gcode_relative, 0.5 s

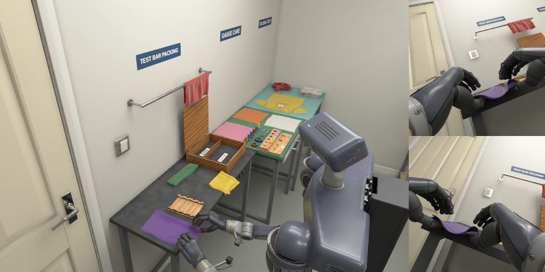R 527 -47 827, 79 46 -41, 47 0 88, 23, tips 15 29 123, 21 67 125, 4 67 125, -12 65 122, -28 67 109. L 521 46 828, 77 -48 -42, -47 1 -88, 27, tips 15 -26 124, 21 -68 125, 4 -68 125, -13 -65 122, -28 -68 109. Base. Camera 33 773 1831, 43 -77 -48, -87 -49 1

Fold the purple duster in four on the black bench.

T1 G91 G1 X-2.5 Y0.3 Z-5.8 A0.0 B0.0 C0.0 S12.8
T1 M100 (thumb) -0.1 5.2 0.1
T1 M100 (index) 0.0 -4.4 -0.2
T1 M100 (middle) 0.0 -5.6 0.0
T1 M100 (ring) 0.0 -5.2 0.0
T1 M100 (little) -0.1 -5.2 0.0
T2 G91 G1 X-2.4 Y-0.1 Z-5.8 A0.0 B0.0 C0.0 S11.2
T2 M100 (thumb) 0.3 -8.0 0.5
T2 M100 (index) 0.0 6.4 0.1
T2 M100 (middle) 0.0 8.0 0.1
T2 M100 (ring) 0.0 4.3 0.0
T2 M100 (little) -0.1 5.3 0.0
